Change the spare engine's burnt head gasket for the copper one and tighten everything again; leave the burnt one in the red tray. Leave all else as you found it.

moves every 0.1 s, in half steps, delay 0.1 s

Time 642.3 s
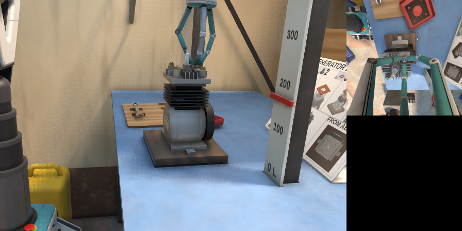C516 R516530478496600494596502473018t500484699i513508699m487507700e462471414

R498506502505370507500e500500500
R498504502503416505500m503499499
Rt500504498i494496498m507496497
Rt500509496i489493495m513493494
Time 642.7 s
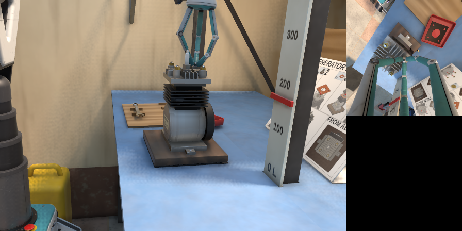C516 R516531478496600494589506546009t500489699i510506699m491505700e462471414

Rt500510496i487492494m515492493
Rt500505498i494497497m510495496
R495496503500508500500t500505499
R495496503498548498500
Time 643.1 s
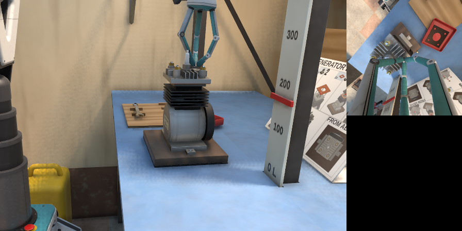C516 R516532478496600494586506551004t500491698i506503698m492504699e462471415

R495496503497596495500i494497498
R495496503495632493500t500506498i493496497m511493495
R495498503494648491500t500507497i491496496m513491494
R497498504494654491500t500508497i488496496m513488494
